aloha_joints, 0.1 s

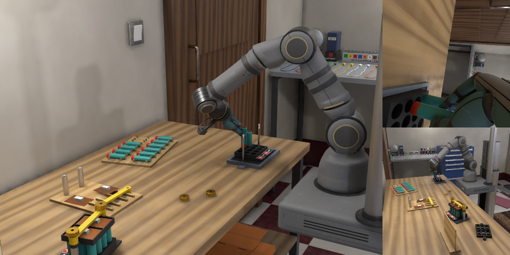R joints -15 23 -4 106 -48 84 76, 397 -72 81, -60 -36 -71, 50 -86 2, 6, tips 13 27 105, 14 52 106, 6 37 53. Torso joints 461. Base. Camera -227 1263 573, 50 -81 -30, -86 -52 -3
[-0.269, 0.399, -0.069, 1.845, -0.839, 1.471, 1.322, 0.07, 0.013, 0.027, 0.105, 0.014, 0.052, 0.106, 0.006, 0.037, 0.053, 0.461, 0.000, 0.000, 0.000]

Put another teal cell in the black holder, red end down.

[-0.273, 0.421, -0.070, 1.846, -0.844, 1.462, 1.343, 0.00, 0.015, 0.038, 0.101, 0.015, 0.041, 0.102, 0.006, 0.037, 0.053, 0.461, 0.000, 0.000, 0.000]
